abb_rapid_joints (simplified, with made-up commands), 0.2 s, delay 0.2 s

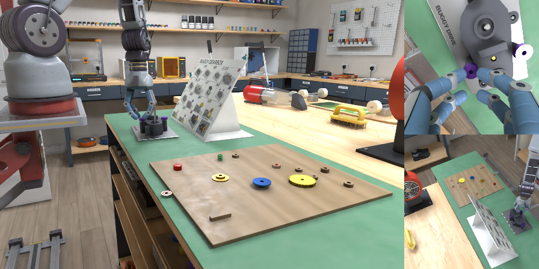R joints -25 28 145 -23 11 71, 505 111 79, -1 -9 -100, 92 -40 2, 13, tips 18 -14 147, 18 15 146, -18 14 147, -18 -14 147. Torso joints 520. Base. Camera 287 -894 289, 40 88 -27, 91 -41 0
MoveAbsJ [-24.7,27.7,145.0,-23.3,11.1,71.4], v10, fine, tool0;
g_MoveTo 13.3;
Set_thumb [18.4,-14.4,146.7];
Set_index [18.4,14.9,146.4];
Set_middle [-18.4,14.3,146.8];
Set_ring [-18.4,-14.4,146.5];
Set_torso [519.9];
Set_base [0.0,0.0,0.0];

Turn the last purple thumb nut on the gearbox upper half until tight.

MoveAbsJ [-24.5,28.2,144.0,-7.7,13.1,94.2], v400, fine, tool0;
g_MoveTo 0.0;
Set_thumb [18.2,-5.9,147.0];
Set_index [18.4,9.6,146.9];
Set_middle [-18.4,4.9,146.9];
Set_ring [-18.4,-6.0,146.6];
Set_base [0.0,-0.1,0.0];
